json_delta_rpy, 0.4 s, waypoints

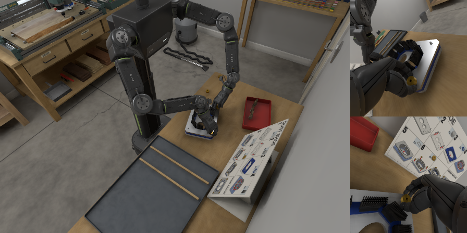R 554 -121 903, 0 0 -100, 97 -24 0, 20, tips 13 22 105, 20 53 105, 5 55 106, -8 34 48, -18 34 43. L 491 60 902, 0 1 -100, 20 98 1, 21, tips 13 -24 104, 21 -58 105, 5 -56 105, -8 -36 47, -18 -35 42. Base. Camera 831 -752 1873, -40 48 -78, 80 59 -5

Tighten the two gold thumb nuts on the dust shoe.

{"right": {"position": {"x": -1.2, "y": 0.1, "z": 17.7}, "rotation": {"roll": -0.1, "pitch": 0.0, "yaw": 23.5}, "grip": 0.35, "thumb": {"thumb_x": 0.0, "thumb_y": -3.5, "thumb_z": 0.0}, "index": {"index_x": 0.0, "index_y": 5.5, "index_z": 0.0}, "middle": {"middle_x": 0.0, "middle_y": 4.4, "middle_z": -1.0}, "ring": {"ring_x": 0.0, "ring_y": 0.0, "ring_z": 3.0}, "little": {"little_x": -0.1, "little_y": 0.0, "little_z": 3.0}}, "left": {"position": {"x": -1.3, "y": -0.6, "z": 17.5}, "rotation": {"roll": 0.1, "pitch": 0.1, "yaw": 23.4}, "grip": 0.31, "thumb": {"thumb_x": 0.0, "thumb_y": 2.0, "thumb_z": 0.0}, "index": {"index_x": 0.0, "index_y": -1.2, "index_z": 0.0}, "middle": {"middle_x": 0.0, "middle_y": -2.0, "middle_z": 0.0}, "ring": {"ring_x": -0.1, "ring_y": -0.1, "ring_z": -0.1}, "little": {"little_x": 0.6, "little_y": 0.7, "little_z": 0.6}}, "base": {"forward": 0.7, "left": 0.1, "turn_left": 0.0}}
